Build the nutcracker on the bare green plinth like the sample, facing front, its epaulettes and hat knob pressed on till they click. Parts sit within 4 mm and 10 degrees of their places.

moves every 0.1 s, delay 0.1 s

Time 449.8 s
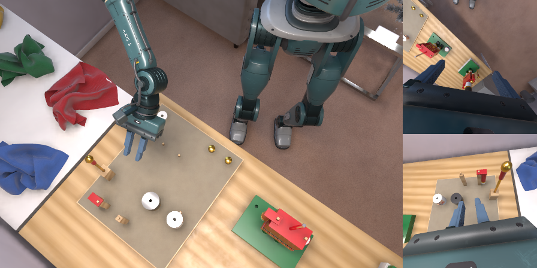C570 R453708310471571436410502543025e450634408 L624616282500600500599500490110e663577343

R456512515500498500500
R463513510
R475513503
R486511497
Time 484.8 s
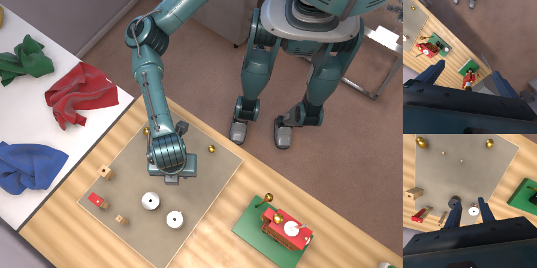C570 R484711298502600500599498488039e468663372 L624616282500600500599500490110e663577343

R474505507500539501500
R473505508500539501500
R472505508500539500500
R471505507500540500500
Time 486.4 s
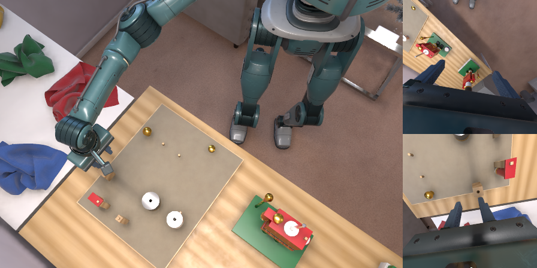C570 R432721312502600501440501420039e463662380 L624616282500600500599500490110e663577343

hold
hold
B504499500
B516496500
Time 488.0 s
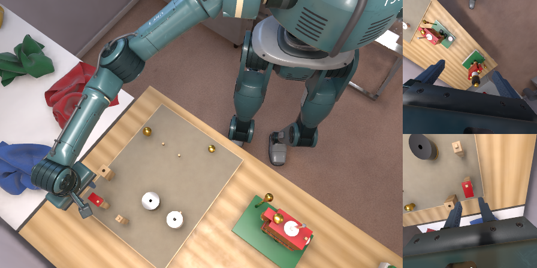C570 R423722288501600501439501421039e454663356 L614616258500600500599500490110e654577319

hold
R505507497500500499500
R508515494500499498500
R507519495
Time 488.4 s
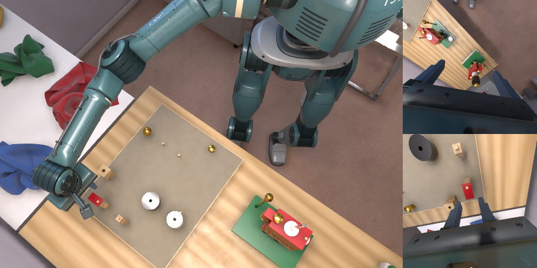C570 R424724287502600500439502421039e455663355 L615616258500600500599500490110e654577319

R503518498500500499500
R501515500
R500510500
R500505500
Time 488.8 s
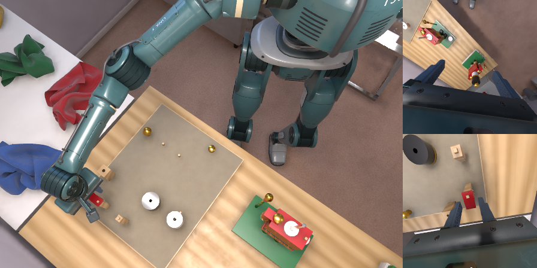C570 R426731286504600501439503421039e457665352 L614616258500600500599500490110e654577319

R500502500
hold
R500500500500500500473
hold
hold
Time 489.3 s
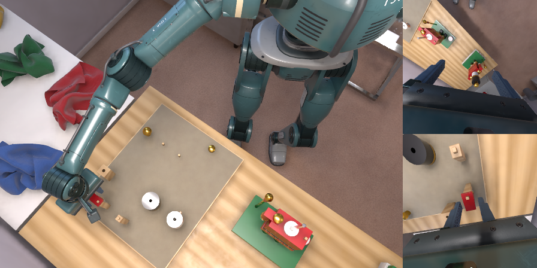C570 R426732286503600501439503421038e458666352 L615616258500600500599500490110e654577319

hold
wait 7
R500500501
hold
hold
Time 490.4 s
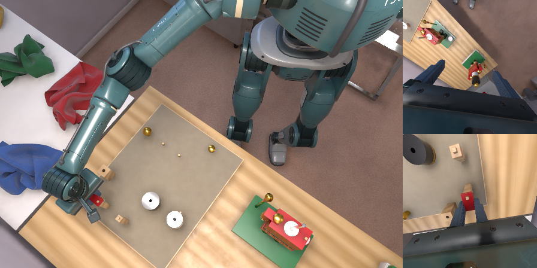C570 R426732286503600500439502421021e458666352 L614616258500600500599500490110e654577319

R500491501
R500481501
R498474502
R496471503
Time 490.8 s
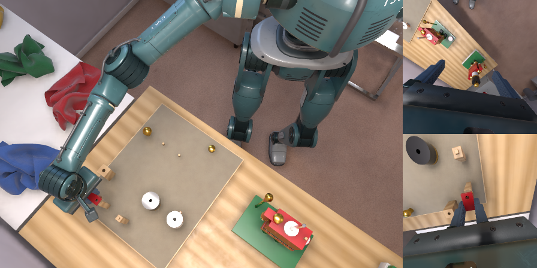C570 R426727287503600501439503421021e457665353 L614616258500600500599500490110e654577319

R496465503500498500500
R498462501500495500500
R502465498500492499500
R506471495500491499500
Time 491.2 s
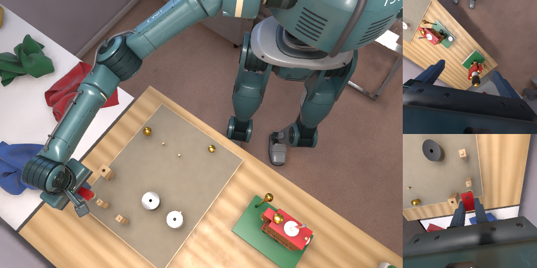C570 R424712287503600501443502418021e453661356 L614616258500600500599500490110e654577319

R513477490500490500500
R519481486500488500500
R526485481500485500500
R531489478500483500500
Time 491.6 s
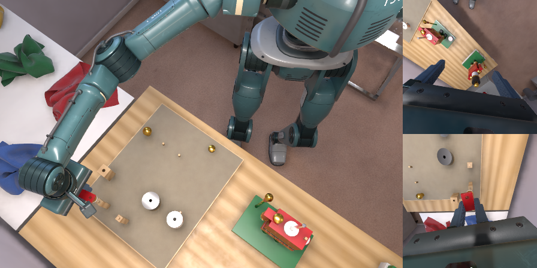C570 R430702282504600501458502409021e453658353 L614616258500600500599500490110e654577319

R538493475500479500500
R544496473500474500500e512499480
R547497473500471500500
R548499474500470500500
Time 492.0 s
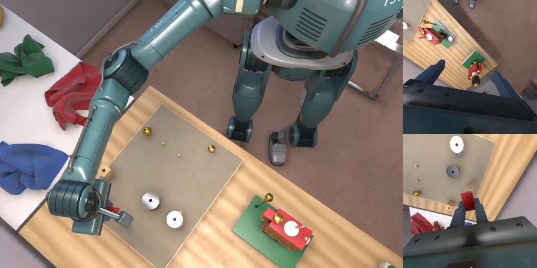C570 R448699271503600502492502400021e458658345 L614616258501600500599500490110e654577319

R550500476500469500500
R550501477500467499500
R550501478500466499500
R551501479499466500500
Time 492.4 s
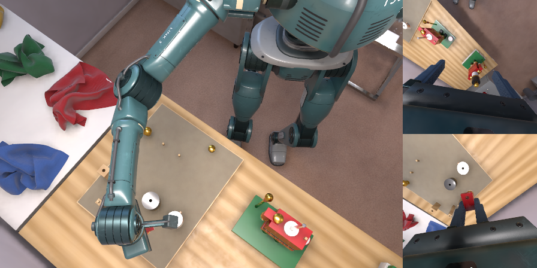C570 R469699261502600502539501408021e466658335 L615616258501600500599500490110e654577319

R551500480499465500500
R551500481500464500500
R552499482500464500500
R553499484500464499500
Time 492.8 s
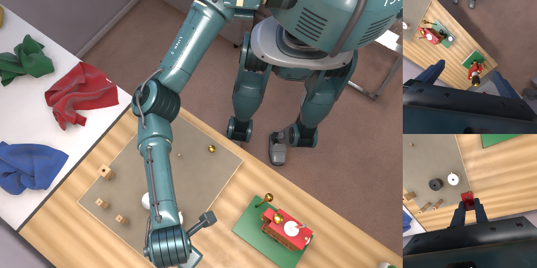C570 R491699253501600502580500440021e476658326 L614616258501600500599499490110e654577319

R553498486500465499500
R553497487499465500500
R553496488499465500500e529489484
R554495490500466500500
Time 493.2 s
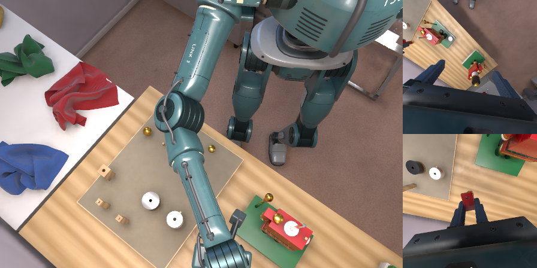C570 R515698247501600501599499490021e489655317 L614616258501600500599499490110e654577319

R554494492500468499500
R555494494500469499500
R554492496500471500500
R554491498499472500500
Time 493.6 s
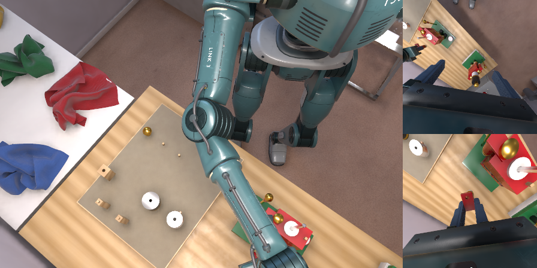C570 R538696244501600502593498537021e504650311 L614616258501600500599499490110e654577319

R553490501499474499500
R550490504500477499500
R544491507500482500500
R538493510500485500500
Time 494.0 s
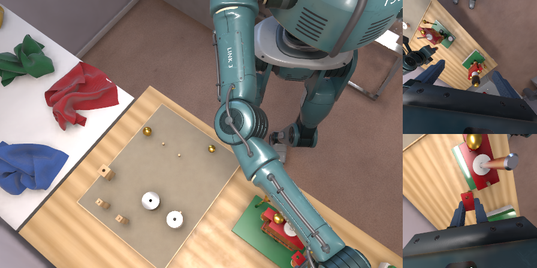C570 R561691245502600501573498568021e520645308 L615616258501600500599500490110e654577319

R527496513500489500500
R516499515500492500500
R504504514500495500500
R496506512500497500500
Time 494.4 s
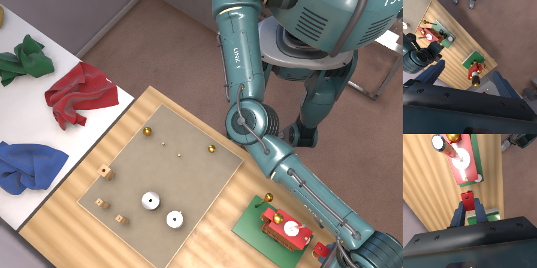C570 R571690250501600501562499579021e525645309 L615616258500600500599500490110e654577319

R495505507e488505500
hold
hold
hold
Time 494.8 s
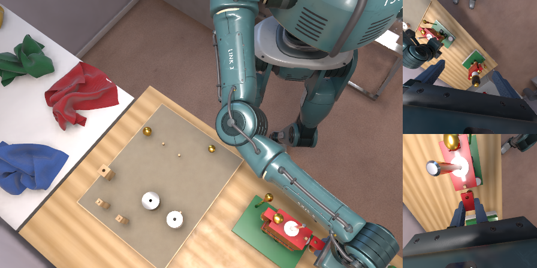C570 R569692253501600501561499580021e521648309 L614616258500600500599500490110e654577319

hold
hold
R500500499
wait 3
R493501505500499499500
R487503509
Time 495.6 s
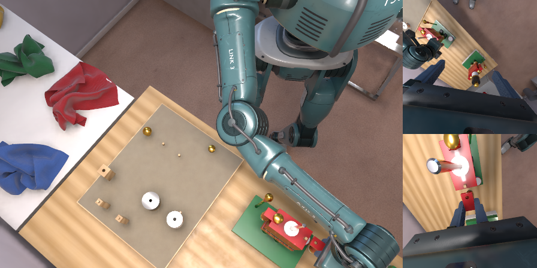C570 R569692252501600501561499579021e521648309 L615616258500600500599500490110e654577319

R489505506
R496506503501500500500
R500507501
R500507500
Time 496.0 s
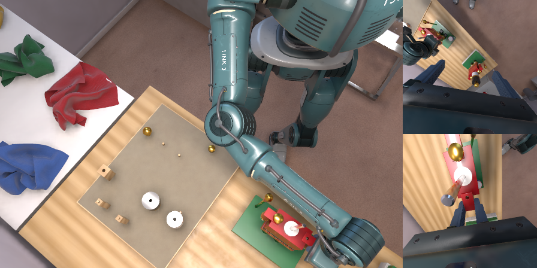C570 R565693255502600501560498580021e515651310 L614616258500600500599500490110e654577319

hold
hold
hold
R500504500
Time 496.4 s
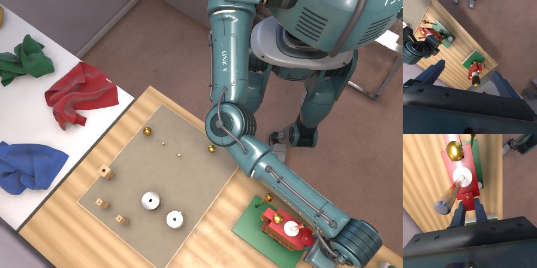C570 R565695255502600501560498580021e515652310 L614616258500600500599500490110e654577319

R500507500
R500506500
R500503500500500500510
R500501500500500500507
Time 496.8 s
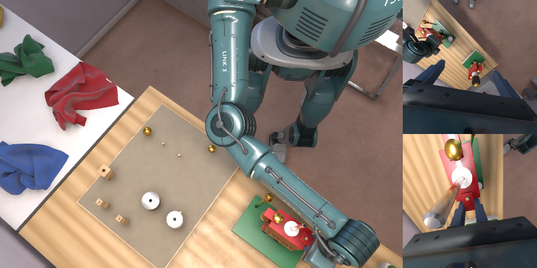C570 R566697255502600501560498580021e515653311 L614616258500600500599500490110e654577319

hold
hold
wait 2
R500489500
R499478500
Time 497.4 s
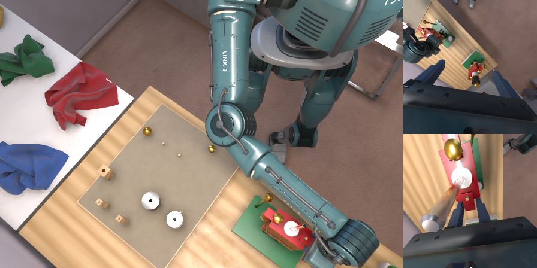C570 R565697255502600501560498580028e516653311 L614616258500600500599500490110e654577319

R498469501500497500500
R497466502500494500503
R494462505500492500500e490479495
R490461509500490500505e481472495
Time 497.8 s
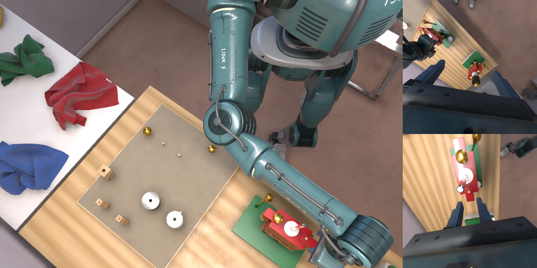C570 R564684255502600501555498583031e515648309 L615616258500600500599500490110e654577319

R486462513500488500500e475471497
R483465516501487500503e472471500
R481471518501487500500e468473504
R479476519501486500500e468476506
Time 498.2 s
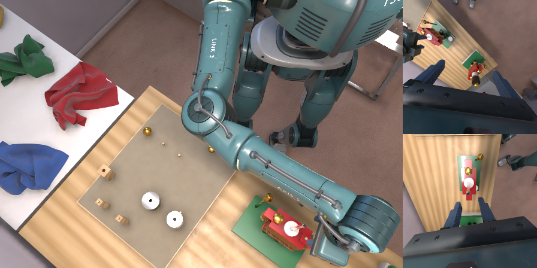C570 R558668261502600501539498592039e504636308 L615616258500600500599500490110e654577319

R478483521501486500500e467478509 Le500500500
R477488522500487500500e465480512
R476494522500487500500e464482515
R475500523501486500500e465484517
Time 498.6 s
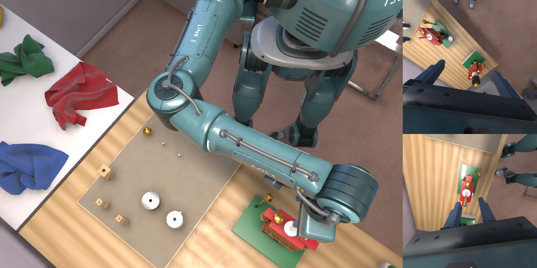C570 R548661270502600500519499598039e490626312 L615616258500600500599500490110e654577319

R475506524501484500500e467490518
R474512525501483500500e469500518
R473519525500481501500e470508519
R472524525500480503500
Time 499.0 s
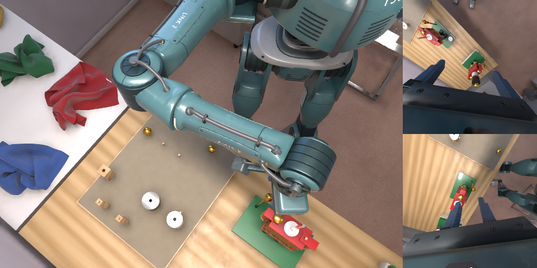C570 R537664281501600501495499600039e475622320 L615616258500600500599500490110e654577319

R471529524499479507500
R472532522497478511500
R473537521495477514500
R473539519492476516500
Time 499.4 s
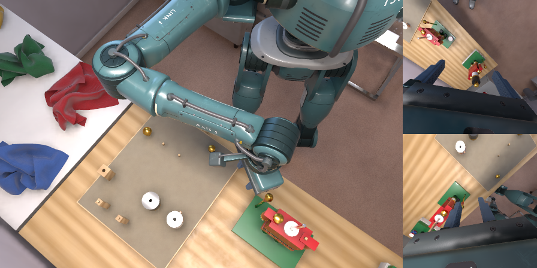C570 R525677291489599496463500593039e465627328 L614616258500600500599500490110e654577319

R474542516490476517500
R475543514489476516500
R478544513487477515500
R480544512486478513500
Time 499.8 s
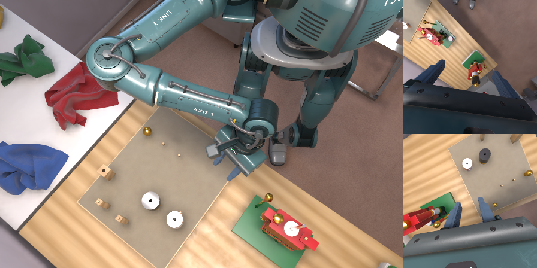C570 R514696298472592473433501574039e458634335 L615616258500600500599500490110e654577319

R482544510487479511500
R484545508487480509500
R486546508488482506500
R487547507490483504500
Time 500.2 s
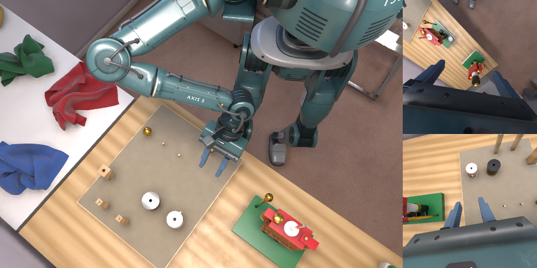C570 R506716303471580447413501550039e454643343 L615616258500600500599500490110e654577319

R488547505492485503500
R491544503494487502500e498520516
R494534501496491501500e500517512
R496522499498495501500
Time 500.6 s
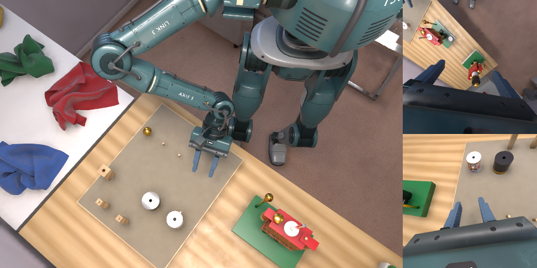C570 R502736305480573434405502531039e451651351 L615616258500600500599500490110e654577319

R498510498
R500503499
hold
hold
B499500500
